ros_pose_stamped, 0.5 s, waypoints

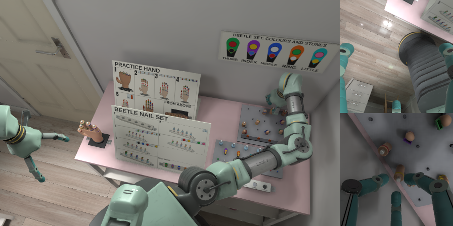R 142 -804 73, 9 -12 -99, 40 91 -8, 30, tips 0 -23 147, 20 11 147, -20 11 147. L 442 99 397, 0 0 -100, 0 -100 0, 142, tips 0 82 147, 71 -41 147, -71 -41 147. Base. Camera -84 -89 1149, 43 -25 -87, -63 -77 -8
right_pose: {position: {x: 0.1422, y: -0.8041, z: 0.0733}, orientation: {x: 0.202, y: 0.976, z: -0.052, w: 0.059}}
right_gripper: {position: 0.0297}
right_thumb: {thumb_x: 0.0000, thumb_y: -0.0230, thumb_z: 0.1468}
right_index: {index_x: 0.0201, index_y: 0.0113, index_z: 0.1466}
right_middle: {middle_x: -0.0197, middle_y: 0.0111, middle_z: 0.1466}
left_pose: {position: {x: 0.4417, y: 0.0988, z: 0.3969}, orientation: {x: -1.000, y: 0.000, z: 0.001, w: 0.001}}
left_gripper: {position: 0.1421}
left_thumb: {thumb_x: 0.0000, thumb_y: 0.0820, thumb_z: 0.1466}
left_index: {index_x: 0.0711, index_y: -0.0411, index_z: 0.1465}
left_middle: {middle_x: -0.0711, middle_y: -0.0411, middle_z: 0.1465}
base: {forward: 0.0000, left: 0.0000, turn_left: 0.000}

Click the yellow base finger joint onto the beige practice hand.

right_pose: {position: {x: 0.1409, y: -0.8018, z: 0.0471}, orientation: {x: 0.202, y: 0.976, z: -0.052, w: 0.059}}
right_thumb: {thumb_x: 0.0000, thumb_y: -0.0232, thumb_z: 0.1469}
right_index: {index_x: 0.0194, index_y: 0.0118, index_z: 0.1468}
right_middle: {middle_x: -0.0191, middle_y: 0.0110, middle_z: 0.1459}
left_pose: {position: {x: 0.4416, y: 0.0991, z: 0.3969}, orientation: {x: -1.000, y: 0.000, z: 0.000, w: 0.000}}
base: {forward: 0.0001, left: -0.0001, turn_left: 0.000}
